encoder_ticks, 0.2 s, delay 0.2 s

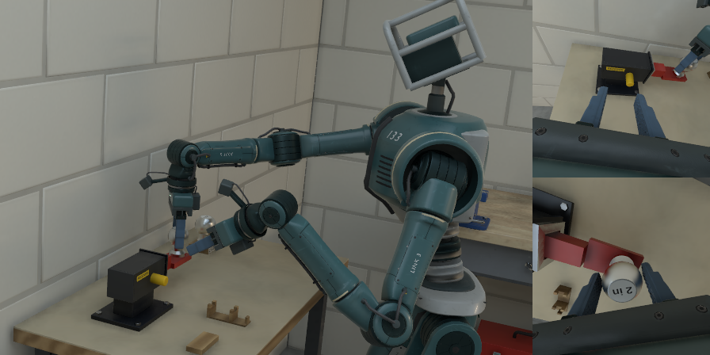R joints 78 1 -74 45 -109 92 30, 590 -27 119, 0 1 -100, 21 -98 -2, 58. L joints 15 27 4 120 -131 79 -11, 514 242 200, 71 -41 -57, -50 -87 1, 40. Torso joints 459. Base. Camera 399 1773 733, 0 -97 -24, -100 -2 9
2933,2061,1204,2561,810,3091,2385,58,2220,2358,2096,3418,556,2950,1919,40,459,0,0,2048

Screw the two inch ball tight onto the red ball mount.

2946,2063,1170,2560,840,3079,1940,41,2220,2358,2096,3418,556,2950,1919,40,458,0,0,2048
